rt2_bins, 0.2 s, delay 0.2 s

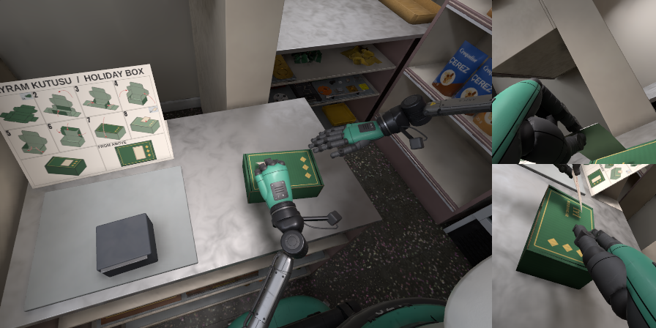R 485 -240 104, -7 14 -99, 39 91 10, 30, tips 56 104 74, 27 143 97, 4 153 102, -18 145 97, -40 123 85. L 486 0 157, 81 -13 -57, -58 -8 -81, 0, tips 15 -40 124, 17 -50 125, 6 -45 63, -10 -43 56, -22 -42 51. Base. Camera 148 205 696, 54 -21 -81, -29 -95 5

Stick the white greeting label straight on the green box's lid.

0 128 128 120 128 128 128 177 128 128 128 128 128 128 128 128 128 128 128 128 128 128 128 135 99 127 127 128 126 254 128 128 128 128 128 128 128 128 128 128 128 128 128 128 128 128 128 128
